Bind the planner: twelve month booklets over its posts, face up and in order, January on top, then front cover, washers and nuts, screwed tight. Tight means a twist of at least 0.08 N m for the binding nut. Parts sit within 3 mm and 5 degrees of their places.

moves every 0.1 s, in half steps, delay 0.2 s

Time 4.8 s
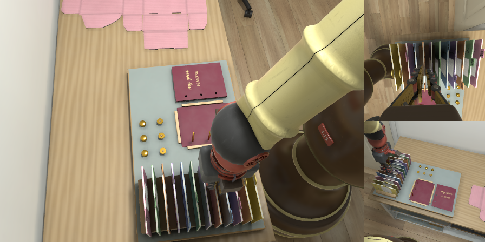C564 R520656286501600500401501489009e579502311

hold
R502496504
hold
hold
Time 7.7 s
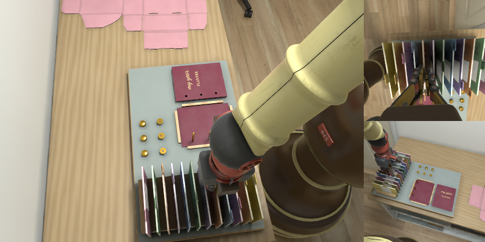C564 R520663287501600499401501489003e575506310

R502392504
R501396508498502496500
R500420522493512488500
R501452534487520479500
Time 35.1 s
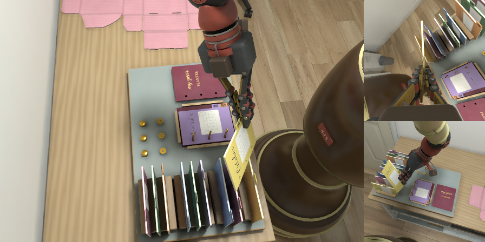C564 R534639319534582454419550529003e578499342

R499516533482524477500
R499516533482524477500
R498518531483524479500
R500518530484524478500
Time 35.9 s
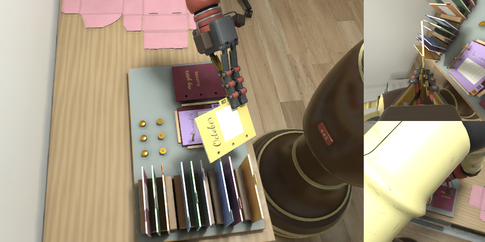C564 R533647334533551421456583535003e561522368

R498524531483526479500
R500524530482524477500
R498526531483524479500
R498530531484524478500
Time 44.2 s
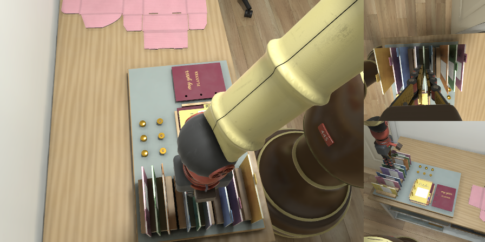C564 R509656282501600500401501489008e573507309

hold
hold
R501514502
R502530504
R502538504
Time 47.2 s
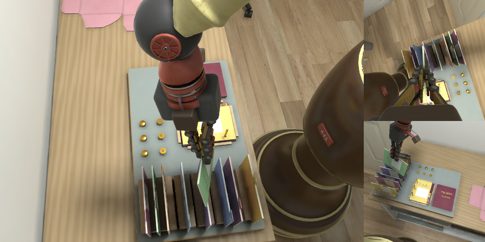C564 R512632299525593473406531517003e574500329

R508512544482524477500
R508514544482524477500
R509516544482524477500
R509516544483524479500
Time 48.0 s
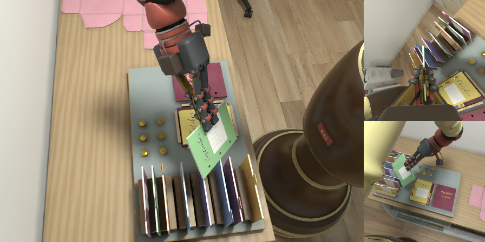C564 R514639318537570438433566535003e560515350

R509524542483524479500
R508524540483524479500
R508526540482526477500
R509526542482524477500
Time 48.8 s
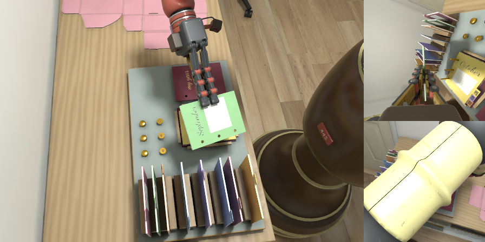C564 R517650336528539412471591531003e552536373

R507540538483522479500
R506548534483520481500
R504550520491514489500
R504542505498506496500
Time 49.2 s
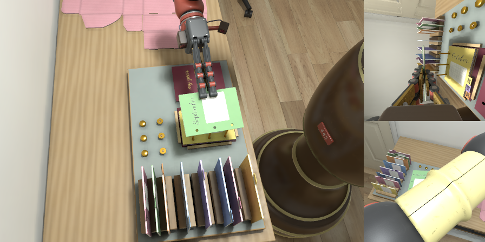C564 R518660346515522404494598521003e552555388

R503522497
R503506497
hold
hold
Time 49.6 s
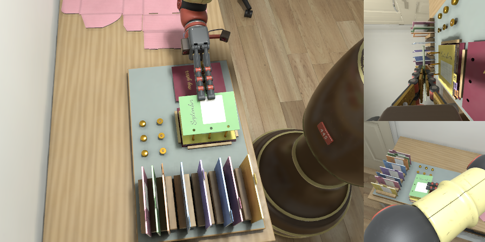C564 R518667347511519402499598519003e551560390

hold
R502496499
R503496497
hold
R503494497
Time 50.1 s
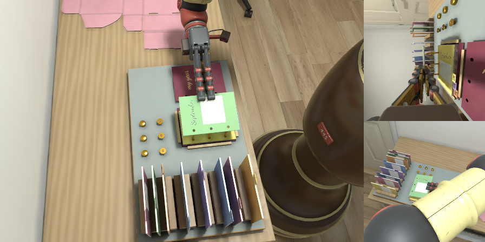C564 R518668347511519402499598519003e551560390

hold
hold
hold
R502506499
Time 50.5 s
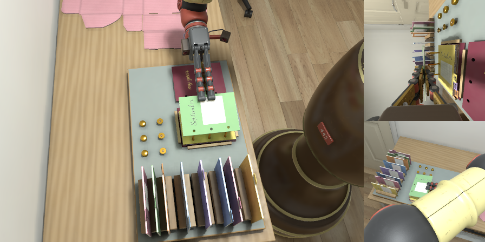C564 R518667347511519403498598519003e551560390

R502514499
R503516497
R501514497
R502514499
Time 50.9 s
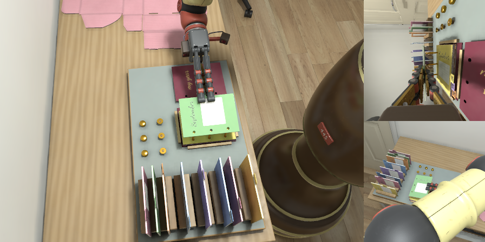C564 R518670347512519402499598519003e551563390

R504514498
R504508498
Re488508503
hold
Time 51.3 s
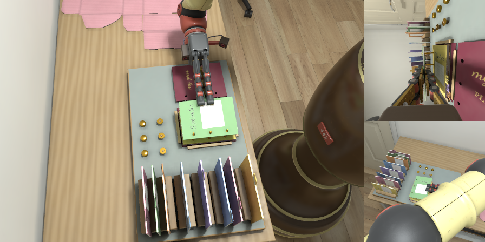C564 R518674347511519402499598519003e550566390

hold
R502508499
R502522499
R502528499
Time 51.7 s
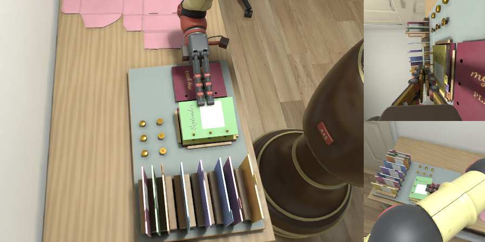C564 R518674347511519403498598519003e550566391

R502526499503500501510
R504516498503500501503
R504506498
hold
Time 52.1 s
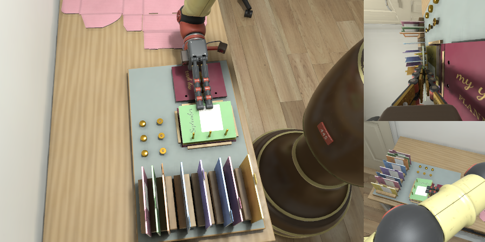C564 R518680347512520403498598520003e549571391

hold
hold
hold
hold
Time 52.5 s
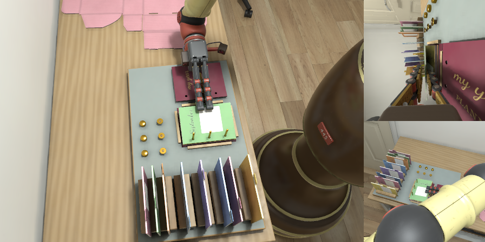C564 R518681347512520403498598520009e549572391

hold
R502492514
R500490530
R497488540
R496486538500498500500
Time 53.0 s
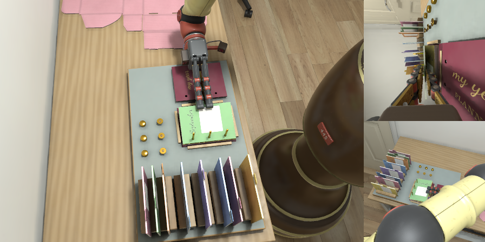C564 R518680350511520403498598520008e550572393

R490476522505494507500
R486470497510486513500
R482468473514480518500
R482474456517476519500
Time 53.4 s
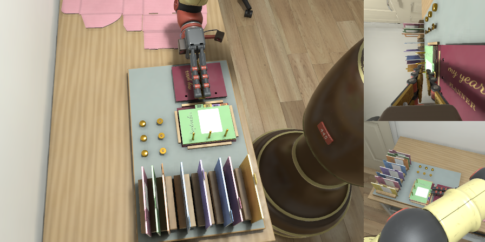C564 R516676355515524404493597523008e550568393

R479474450518474523500
R479474448518476523500
R479474450518476523500
R479476450518474523500
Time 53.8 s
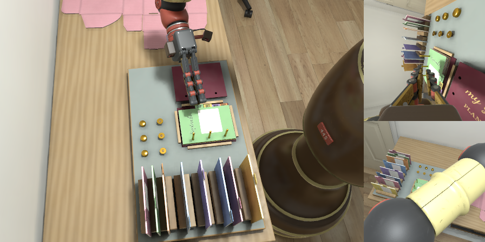C564 R511671345527539412473591532008e546557380

R477476451518474523500
R477474451518476523500
R479474450518476523500
R479476450518474523500
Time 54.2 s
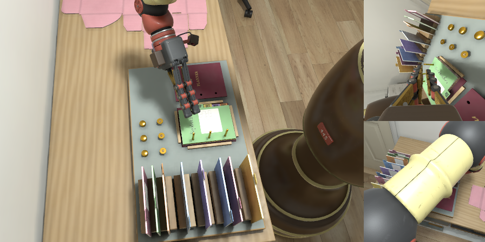C564 R506667336534554423454581536008e544548370

R479478450516474524500
R477478451516476524500
R477476451519476525500
R477476451519476525500
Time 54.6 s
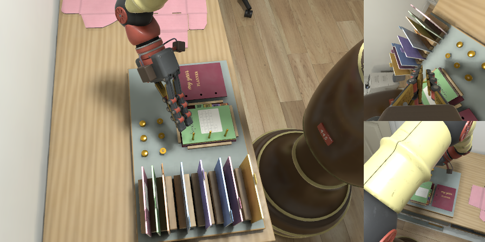C564 R500663324537571440432565535008e545536353

R479478450518476523500
R477480451518474523500
R477478449518474523500
R477478449518476523500
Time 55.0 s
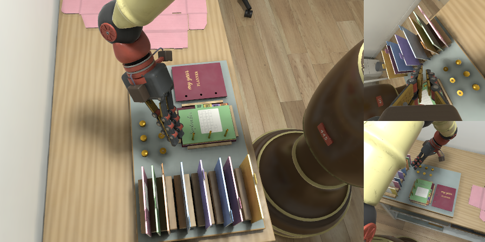C564 R495659313533584457416547528008e548527340

R477480451518476523500
R477480451516476524500
R477482451516474524500
R477480451519474525500
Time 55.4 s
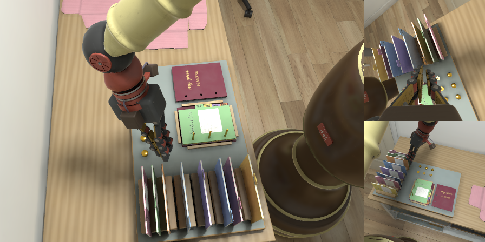C564 R489655303524594475406529516008e553521328

R477480451519476525500
R477482451518476523500
R476488454516476524500
R479496459516478522500
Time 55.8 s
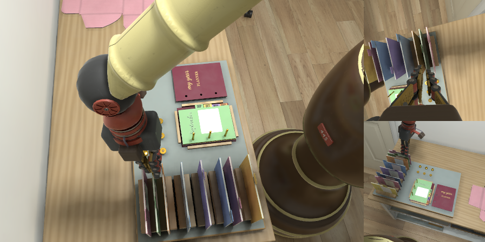C564 R484652292511599492401511500008e557518317

R487514475510486513500
R494528490505494507500
R500524500
R502506504498500501500
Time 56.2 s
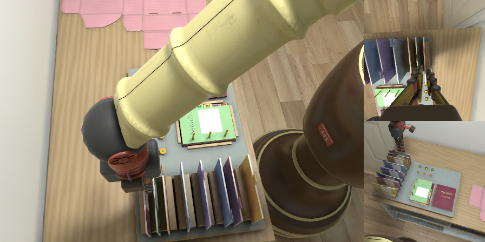C564 R480654285501600500401501489008e559518311

hold
hold
hold
hold
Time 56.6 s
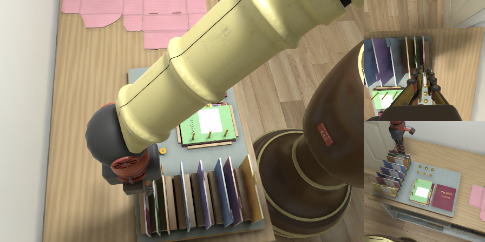C564 R480656286501600500401501489008e558519310

hold
R500498504
hold
hold
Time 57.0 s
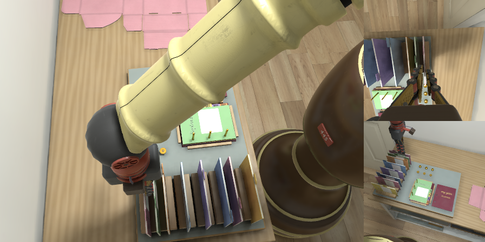C564 R480656285501600500401501489008e558520310

hold
R503512503
R503528503
R503538503
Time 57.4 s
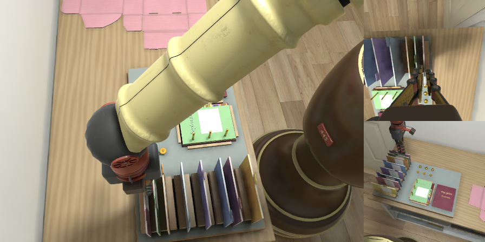C564 R480657286501600500401501489008e557520310

R501534502500500500492
R501520502
R501504502
hold
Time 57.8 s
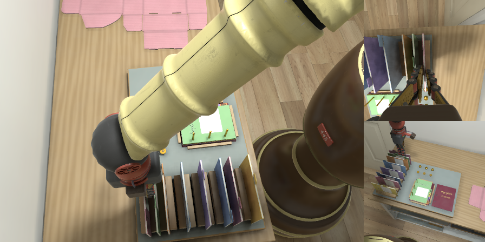C564 R480665286501600500401501489008e555525309

hold
hold
hold
hold
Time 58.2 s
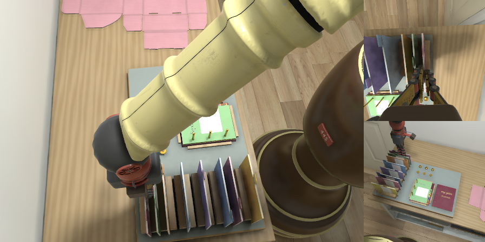C564 R480665286501600500401501489004e555525309

hold
R503474501
R503448501
R502418504
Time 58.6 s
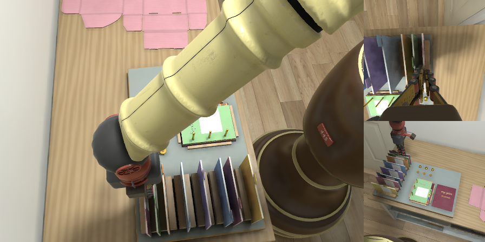C564 R480664286501600500401501489003e555524310

R503402503500500500500
R502390504
R504392505498502496500
R512412519494510490500
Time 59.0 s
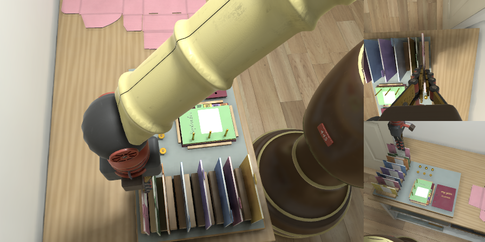C564 R480644286500600500401500489003e563513312

R522436532487518484500
R528468540483522479500
R532490545481524475500
R532502545481524475500
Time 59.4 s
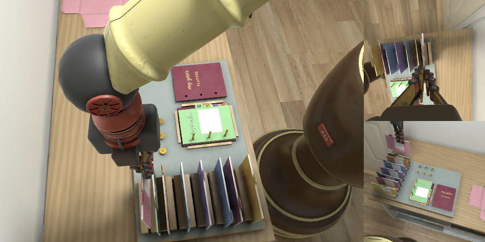C564 R484630291509599492400509500003e566507318

R531504543482524477500
R533506543482526477500
R534508544481526475500
R534510544481524475500
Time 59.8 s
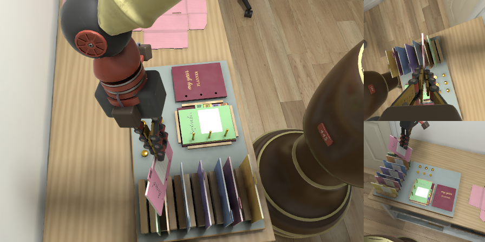C564 R491632300523594475405527516003e563508327

R531512543482524477500
R530512542484524476500
R533514543484524476500
R533514543482524477500
